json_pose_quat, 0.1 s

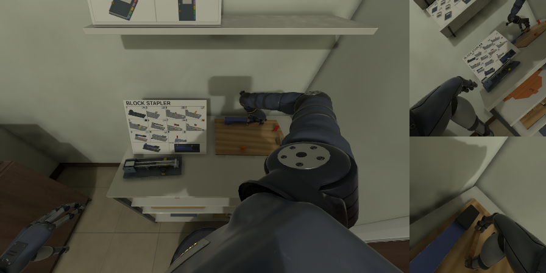R 383 -701 863, 0 0 -100, -53 -85 0, 65, tips 14 2 125, 24 82 125, 6 82 125, -10 41 57, -21 41 51. L 424 225 957, 27 -32 -91, -58 70 -42, 96, tips 15 12 123, 21 -106 124, 4 -106 125, -13 -107 122, -28 -104 102. Base. Head -41 49. Camera 110 -51 1467, 49 -42 -76, -65 -76 0
{"right": {"position": [0.383, -0.701, 0.863], "rotation": [0.002, 0.962, -0.274, 0.000], "gripper": 0.065, "thumb": [0.014, 0.002, 0.125], "index": [0.024, 0.082, 0.125], "middle": [0.006, 0.082, 0.125], "ring": [-0.010, 0.041, 0.057], "little": [-0.021, 0.041, 0.051]}, "left": {"position": [0.424, 0.225, 0.957], "rotation": [0.076, -0.333, 0.917, -0.204], "gripper": 0.096, "thumb": [0.015, 0.012, 0.123], "index": [0.021, -0.106, 0.124], "middle": [0.004, -0.106, 0.125], "ring": [-0.013, -0.107, 0.122], "little": [-0.028, -0.104, 0.102]}, "base": [0.000, 0.000, 0.000], "head": [-0.707, 0.862]}

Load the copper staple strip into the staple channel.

{"right": {"position": [0.383, -0.699, 0.899], "rotation": [0.001, 0.979, -0.205, -0.001], "gripper": 0.050, "thumb": [0.015, 0.017, 0.125], "index": [0.023, 0.072, 0.125], "middle": [0.006, 0.077, 0.124], "ring": [-0.010, 0.042, 0.056]}}
